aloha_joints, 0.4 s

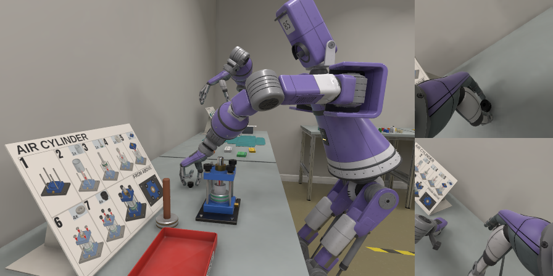R joints 124 37 -71 114 -110 100 -108, 496 -80 339, 0 0 -100, 100 0 0, 96, tips 15 -12 123, 21 106 124, 4 106 125, -13 107 122. L joints 118 24 -125 90 46 -48 93, 593 80 20, 0 0 -100, -100 0 0, 20, tips 15 -23 124, 15 -71 125, 6 -43 74, -10 -40 66. Torso joints 436. Base. Camera 505 1025 350, 2 -99 -16, -100 -2 0
[2.053, 0.422, -2.179, 1.567, 0.810, -0.844, 1.632, 0.20, 0.015, -0.023, 0.124, 0.015, -0.071, 0.125, 0.006, -0.043, 0.074, -0.010, -0.040, 0.066, 2.170, 0.643, -1.231, 1.993, -1.915, 1.752, -1.890, 1.00, 0.015, -0.012, 0.123, 0.021, 0.106, 0.124, 0.004, 0.106, 0.125, -0.013, 0.107, 0.122, 0.436, 0.000, 0.000, 0.000]

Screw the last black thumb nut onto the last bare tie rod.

[2.053, 0.423, -2.179, 1.567, 0.809, -0.845, 1.632, 0.09, 0.015, -0.031, 0.124, 0.015, -0.064, 0.125, 0.006, -0.043, 0.074, -0.010, -0.040, 0.065, 2.170, 0.643, -1.230, 1.994, -1.915, 1.751, -1.890, 1.00, 0.015, -0.012, 0.123, 0.021, 0.106, 0.124, 0.004, 0.106, 0.125, -0.013, 0.107, 0.122, 0.436, 0.000, 0.000, 0.000]
